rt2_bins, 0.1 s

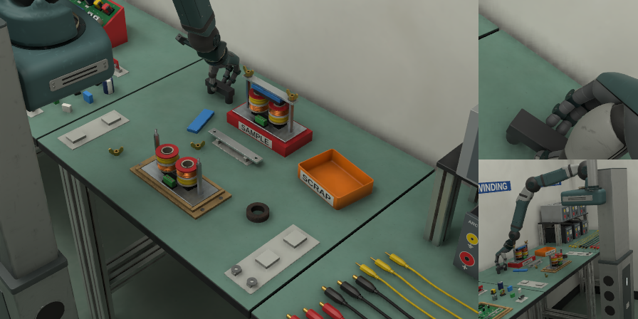R 632 237 43, -7 19 -98, 99 8 -6, 29, tips 15 25 124, 24 69 126, 6 69 125. Base. Camera -419 -1095 1136, 50 60 -62, 76 -65 -1

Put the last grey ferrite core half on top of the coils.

0 128 129 128 123 125 137 178 128 128 128 128 128 128 128 128 128 128 128 128
